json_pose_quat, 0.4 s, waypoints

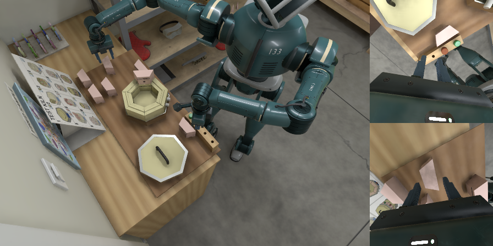R 255 -691 903, 0 1 -100, -81 59 1, 56. L 401 -88 992, 0 0 -100, -95 -33 0, 27. Base. Camera 831 69 1872, -41 -21 -89, -48 88 2
{"right": {"position": [0.255, -0.691, 0.903], "rotation": [0.000, 0.454, -0.891, -0.004], "gripper": 0.056}, "left": {"position": [0.401, -0.088, 0.992], "rotation": [0.001, -0.814, 0.581, -0.002], "gripper": 0.027}, "base": [0.000, 0.000, 0.000]}

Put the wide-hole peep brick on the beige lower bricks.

{"right": {"position": [0.256, -0.698, 0.897], "rotation": [0.002, 0.455, -0.890, 0.001]}, "left": {"rotation": [-0.002, -0.815, 0.580, -0.004]}, "base": [-0.001, 0.000, 0.000]}
